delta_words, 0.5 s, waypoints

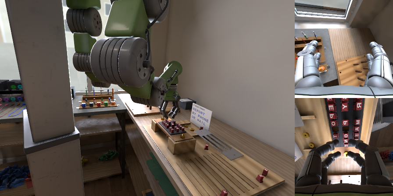R 136 300 721, 1 100 1, -94 1 -33, 22, tips 18 -19 147, 18 19 147, -18 17 146, -18 -17 146. L -212 74 1230, 10 62 78, 96 -26 8, 126, tips 18 74 147, 18 -74 147, -18 -74 147, -18 74 147. Base. Camera 425, 1 27 96, 100 -5 0

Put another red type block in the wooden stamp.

R right 149 up 5 near 67 tipaway 7 cw 34 tipleft 1 close 1t500500500i500501500m500501500r500498500 L right 1 tipaway 0 B500500500
